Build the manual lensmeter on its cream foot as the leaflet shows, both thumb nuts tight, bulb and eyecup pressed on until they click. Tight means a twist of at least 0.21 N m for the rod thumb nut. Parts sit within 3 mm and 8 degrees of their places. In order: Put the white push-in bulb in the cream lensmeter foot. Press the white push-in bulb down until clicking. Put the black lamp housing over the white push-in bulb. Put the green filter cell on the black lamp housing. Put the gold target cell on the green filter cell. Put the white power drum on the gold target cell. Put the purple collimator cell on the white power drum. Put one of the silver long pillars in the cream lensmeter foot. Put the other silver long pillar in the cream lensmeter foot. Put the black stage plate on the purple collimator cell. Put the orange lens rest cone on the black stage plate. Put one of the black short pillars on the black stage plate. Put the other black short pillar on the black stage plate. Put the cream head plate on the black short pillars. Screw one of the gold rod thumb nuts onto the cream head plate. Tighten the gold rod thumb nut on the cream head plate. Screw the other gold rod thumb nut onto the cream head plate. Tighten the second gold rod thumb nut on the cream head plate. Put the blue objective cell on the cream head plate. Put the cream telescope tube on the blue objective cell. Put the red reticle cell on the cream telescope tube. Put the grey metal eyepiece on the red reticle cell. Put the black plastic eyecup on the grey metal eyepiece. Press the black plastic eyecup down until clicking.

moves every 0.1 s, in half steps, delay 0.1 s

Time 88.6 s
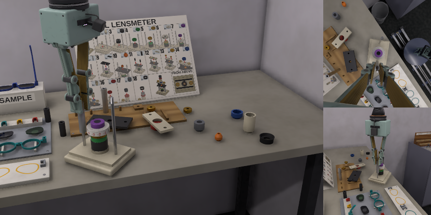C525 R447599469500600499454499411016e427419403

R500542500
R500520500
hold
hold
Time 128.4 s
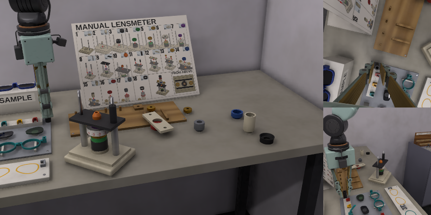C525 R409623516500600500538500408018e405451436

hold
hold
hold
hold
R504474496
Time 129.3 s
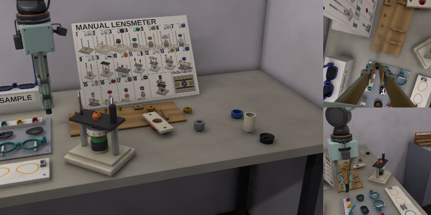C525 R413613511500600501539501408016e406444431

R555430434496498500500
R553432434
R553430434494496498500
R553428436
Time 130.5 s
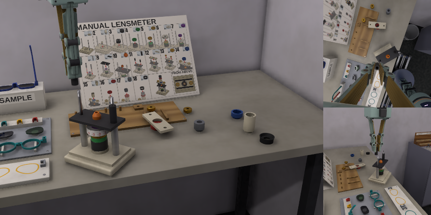C525 R446575471499600502542502409016e422408389

hold
hold
hold
R500508500
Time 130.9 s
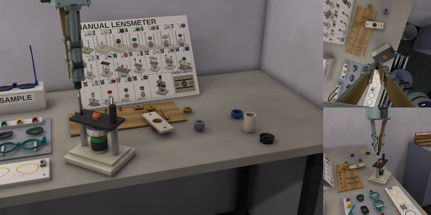C525 R447576469500600500542500409016e423408389

R500514500
R500518500
R500516500
R500524502
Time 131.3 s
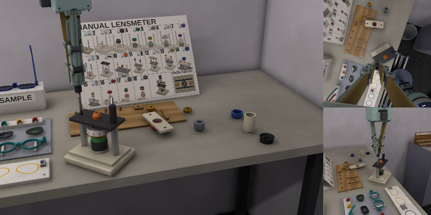C525 R447579469500600500542500409016e423409390

R500536502
R500554500
R500564500502500500500
R500558500
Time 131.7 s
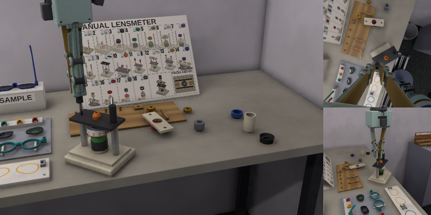C525 R447588469500600499542499409016e425412395

R500542500
R500520500
hold
hold
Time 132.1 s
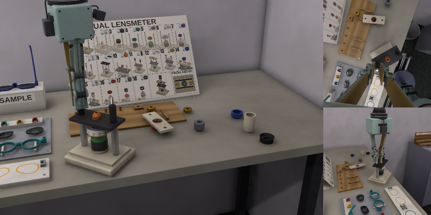C525 R447594469500600501542500409016e426416400

R500504500500500500540
R500504500500500500540
R500504500500500500540
R500504500500500500540
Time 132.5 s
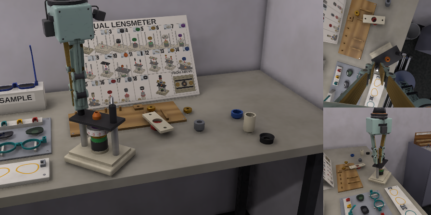C525 R447595469500600501542501409026e426416400

R500500500500500500529
hold
hold
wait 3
R500474500
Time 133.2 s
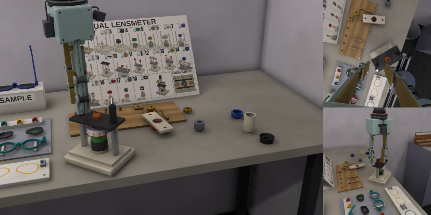C525 R447595469500600501542501409061e426417400

R500446502
R508420505
R523422518500504500500
R549458536498526500500
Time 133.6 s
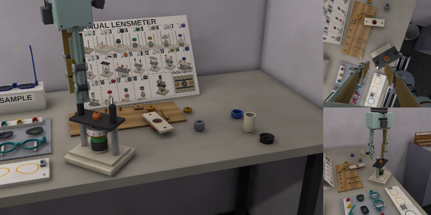C525 R448585470501600501542501409061e425412394

R570504553498550500500
R581542560498564502500
R579556556500566500500
R574562552502566498500
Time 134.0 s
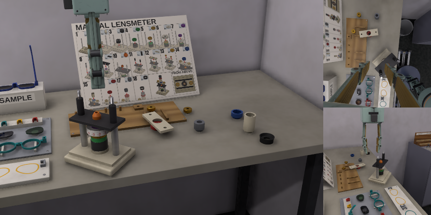C525 R460583479500600499513500401061e432417399

R570570553502566498500
R568570551504568498500
R568570551504568496500
R568568553504566496500
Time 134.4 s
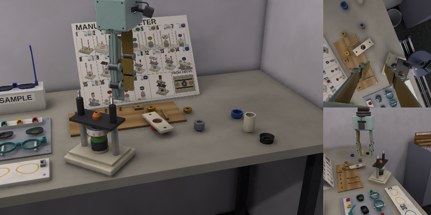C525 R475596490499600499466498406061e443431411

R570568553504564498500
R570568551504564498500
R564568549504560498500
R545562537504548496500
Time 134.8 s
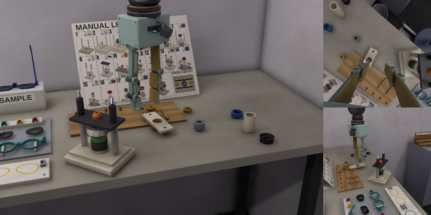C525 R489610501498600499427498432061e453447421

R528552520504534496500
R511528507504518496500
hold
R500500500
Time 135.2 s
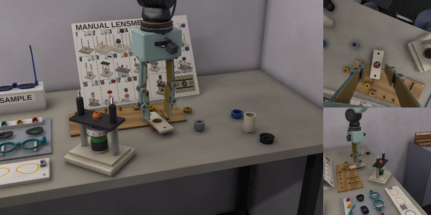C525 R496620506499600499411499454061e458458427

hold
hold
hold
R498512500
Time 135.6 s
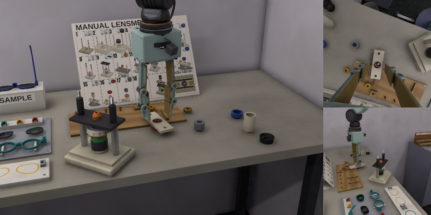C525 R496620506500600500411500454061e457457427

R498524500
R500528500
R500522500
R500512500
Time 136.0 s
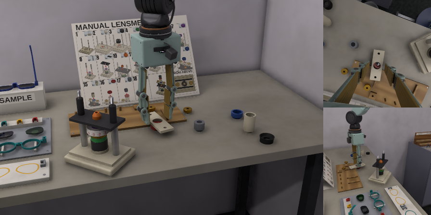C525 R496624506500600500411500454061e458459428

hold
R500500500
hold
R500500500500502500460
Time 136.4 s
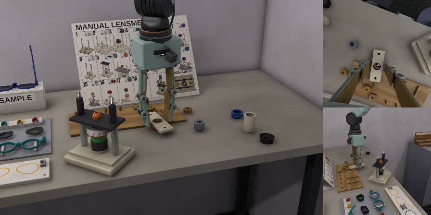C525 R496625506500600500411500454061e458460428

R500500500500502500460
R500500500500500500460
hold
R500500500500500500460
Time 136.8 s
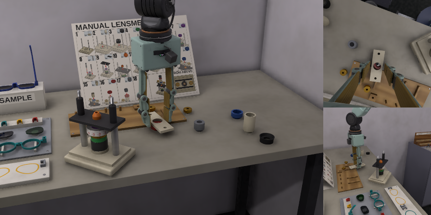C525 R496625506500600500411500454051e458460428

R500500500500500500490
R500498500500500502490
R500498500500500502490
R500500500500500500500
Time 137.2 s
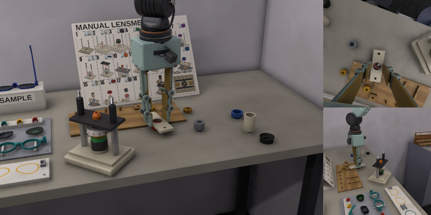C525 R496625506500600500411500454043e458460428

hold
hold
hold
hold
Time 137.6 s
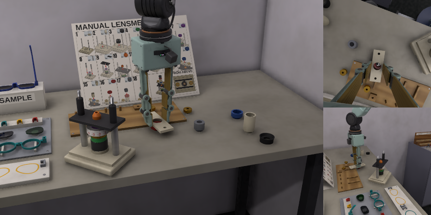C525 R496625506500600500411500454043e458460428

R498472498500498500500
R493446492500496500500
R478422476500490500500
R465420459500486500500
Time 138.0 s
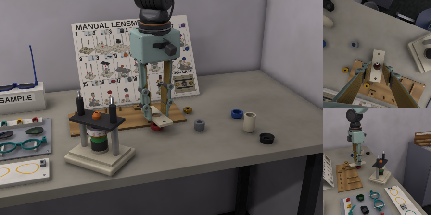C525 R495618505500600501412500452043e457456426

R456420445498482500500
R451422440496480502500
R451428438496478502500
R451426438494476502500
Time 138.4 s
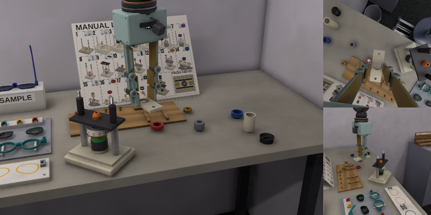C525 R485602494501600502419502441043e449438415

R451424438496474502500
R449428440494472502500
R447432436494472502500
R443440434494470502500
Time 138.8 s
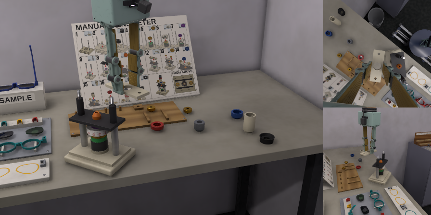C525 R475586481501600502432502426043e441422402

R437456433496470502500
R433476433496472502500
R444500446496478502500
R463516465496484502500
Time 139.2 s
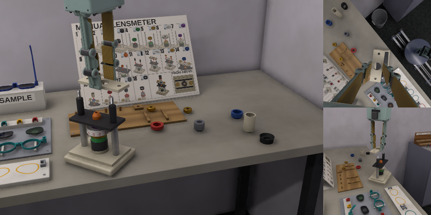C525 R462579467501600502449502414043e432410390

R483516485496490502500
hold
R500500500
hold
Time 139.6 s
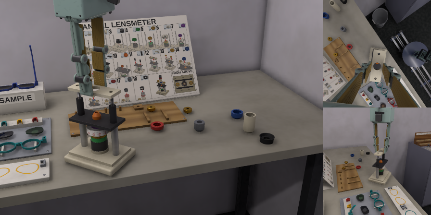C525 R458581464500600500454500411043e430409389

hold
hold
R500504500
R500510500500502500500
R500516500
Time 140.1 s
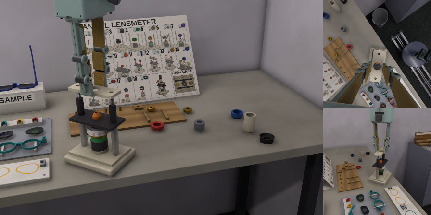C525 R458581464500600500454500411043e430410389

R500514500
R500508500
hold
R500500500
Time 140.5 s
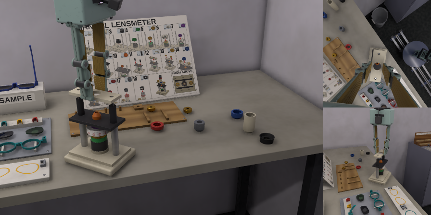C525 R458584464500600500453500412043e431411391

hold
R500502500
R500508500
R500516500
R500520500
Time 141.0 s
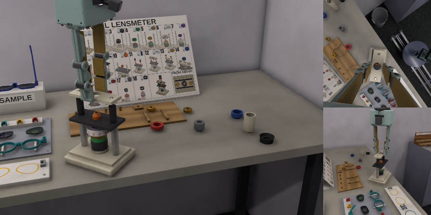C525 R458585464500600500453500412043e431411391

R500518500
R500510500
hold
hold
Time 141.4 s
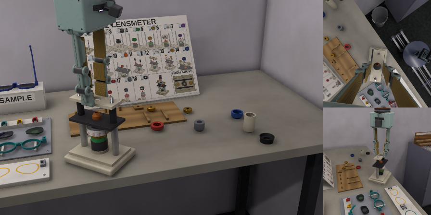C525 R458588464500600500453500412043e431413393

R500504500500500500516
hold
hold
hold
hold
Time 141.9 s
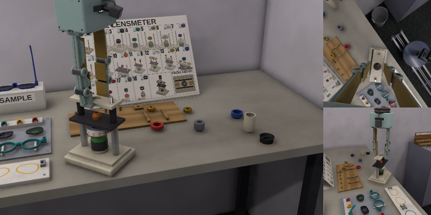C525 R458589464500600500453500412060e432413393

hold
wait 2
R507476508500496500500
R516456521500490500500
R538460547500484500500
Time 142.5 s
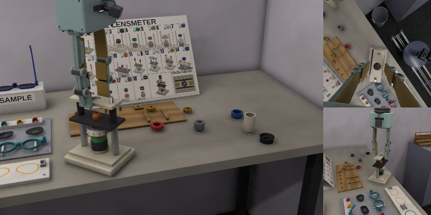C525 R459587464500600500454500411059e431412393

R560486572498478500500
R573514585498476500500
R575528583500476500500
R574540581502476500500
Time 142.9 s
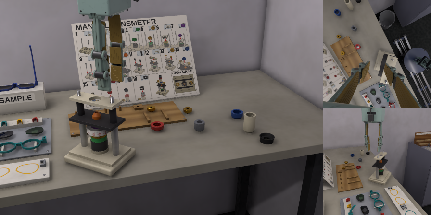C525 R469583477500600499467499405059e436418398

R572550579504476498500
R572556575504476498500
R570558573506476498500
R572562573506478498500
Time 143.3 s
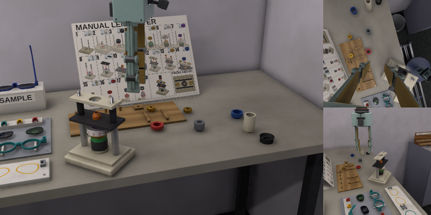C525 R484591493499600498485498401059e447433411

R572562571506478496500
R572560573504478496500
R570558575504478498500
R570556577506480498500
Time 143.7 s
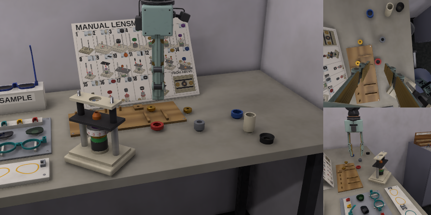C525 R499603508499600498501498400059e457452423

R570554577506480498500
R570552577506480496500
R566552573506480496500
R550550556506484496500
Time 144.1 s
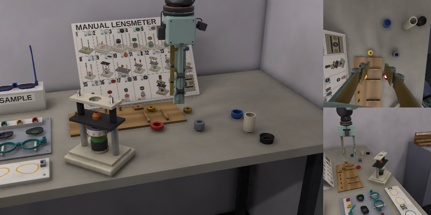C525 R513614524499600498516498401059e465474433

R533546538506486498500
R515528519
R507512508
hold
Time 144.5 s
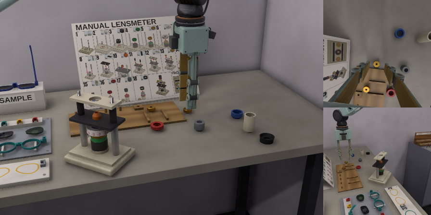C525 R520622532499600499526499403059e470490438

R500500500502500498500
hold
R500502502500500498486
R500514502
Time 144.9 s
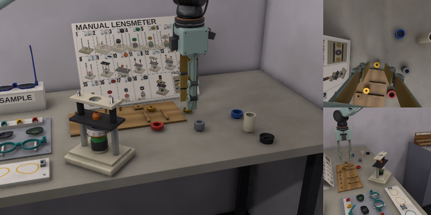C525 R520623532500600500526500403059e470489438

R498528502500500500500
R498530502
R500526502
R500514500
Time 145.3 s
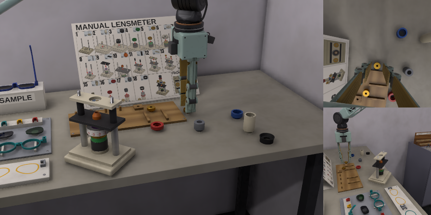C525 R520627533500600500526500403045e470492439

hold
hold
R500500500
hold
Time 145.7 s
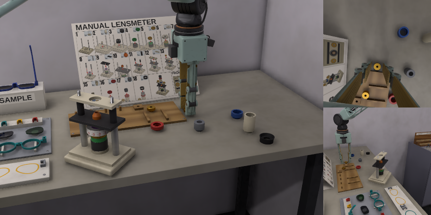C525 R520628533500600500526500403045e470493439

hold
R500500500500500500460
R500500500500500500460
R500500500500500500460
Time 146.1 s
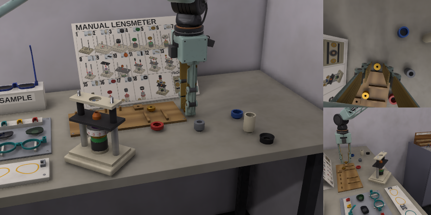C525 R520629533500600500526500403040e470493439

R500500500500500500466
hold
hold
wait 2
R493474492500496500500
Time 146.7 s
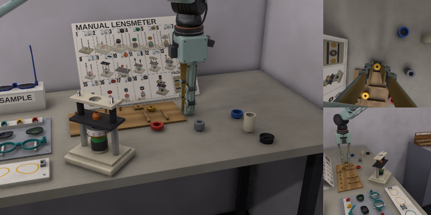C525 R520629533500600500526500403026e470493439

R486450479500492500500
R470432454500488500500
R455440433500484500500
R446444418498484502500
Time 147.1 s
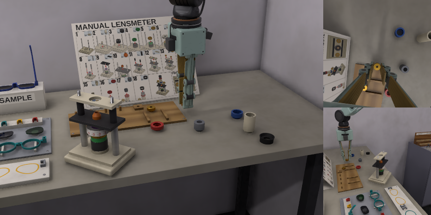C525 R517621528501600501531501405026e468481435

R443442416496484502500
R444444418494484502500
R444444418492484503500
R446442420494484502500
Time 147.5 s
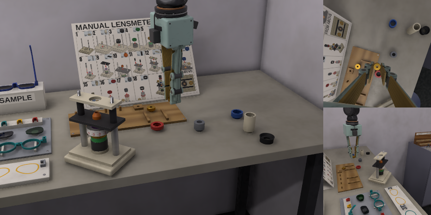C525 R506609511502600503542502409026e460455424

R446442422494486504500
R446440420494486504500
R446440420494484502500
R446442420494484502500
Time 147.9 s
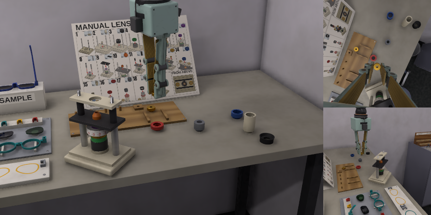C525 R494597495502600503552502414026e452436412

R446444420494484502500
R444446418494484504500
R444450418494484504500
R443458416494482502500
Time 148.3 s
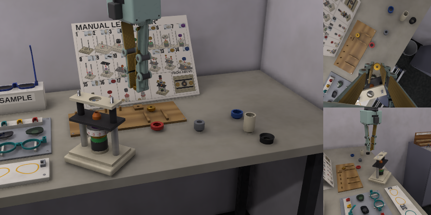C525 R483585477502600503562501421026e443420398

R446470418494482502500
R455488431494484502500
R468506452496486502500
R486512479
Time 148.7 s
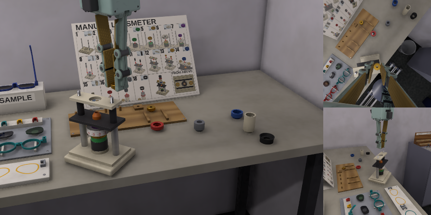C525 R471579461502600502571500430026e436409385

R498506494496496502500
hold
hold
R500498500
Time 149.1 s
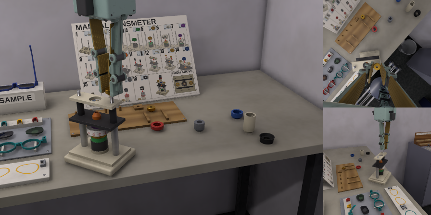C525 R469580458500600500574500433026e436409385

hold
R500502500
R500508502
R500514502
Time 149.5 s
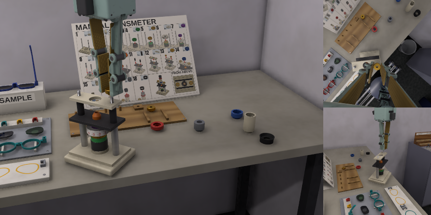C525 R469580458500600500574500433026e435408385

R500514500
R500512500
R500512500
R500510500
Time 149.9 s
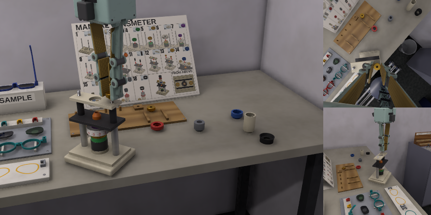C525 R469583458500600500574500433026e436410387

R500506500
hold
hold
R500502500500518500500
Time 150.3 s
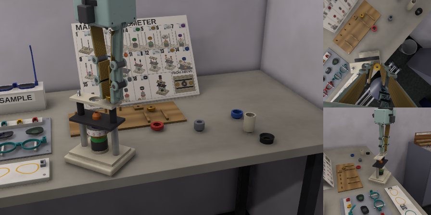C525 R470584458501600500574500433026e437410387

R500502500500536502500
R500502500500558502500
R500502500500574500500
R498502500500582500500
